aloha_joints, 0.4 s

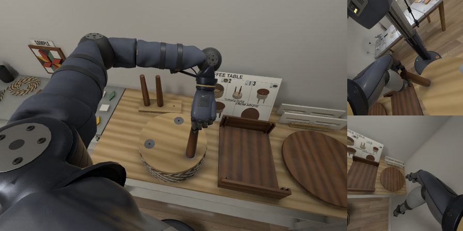R joints 108 72 -67 121 -93 97 -132, 443 -303 1450, 0 0 -100, 100 0 0, 96, tips 15 -12 123, 21 106 124, 4 106 125, -13 107 122, -28 104 102. L joints 82 46 -92 97 120 -90 -103, 418 182 1166, 0 -1 -100, 88 47 0, 10, tips 16 -30 124, 15 -65 125, 7 -45 63, -10 -43 56, -22 -42 51. Torso joints 938. Base. Head 37 52. Camera 111 45 1643, 49 37 -78, 60 -80 0
[1.425, 0.808, -1.605, 1.699, 2.092, -1.568, -1.797, 0.11, 0.016, -0.030, 0.124, 0.015, -0.065, 0.125, 0.007, -0.045, 0.063, -0.010, -0.043, 0.056, -0.022, -0.042, 0.051, 1.879, 1.251, -1.167, 2.110, -1.619, 1.695, -2.307, 1.00, 0.015, -0.012, 0.123, 0.021, 0.106, 0.124, 0.004, 0.106, 0.125, -0.013, 0.107, 0.122, -0.028, 0.104, 0.102, 0.938, 0.000, 0.000, 0.000, 0.648, 0.901]

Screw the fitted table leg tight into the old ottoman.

[1.551, 0.611, -1.768, 1.679, 1.990, -1.820, -2.347, 0.00, 0.018, -0.062, 0.110, 0.022, -0.031, 0.109, 0.007, -0.045, 0.063, -0.010, -0.042, 0.056, -0.022, -0.042, 0.052, 1.884, 1.244, -1.163, 2.104, -1.616, 1.704, -2.306, 1.00, 0.015, -0.012, 0.123, 0.021, 0.106, 0.124, 0.004, 0.106, 0.125, -0.013, 0.107, 0.122, -0.028, 0.104, 0.102, 0.935, 0.000, 0.000, 0.000, 0.647, 0.901]
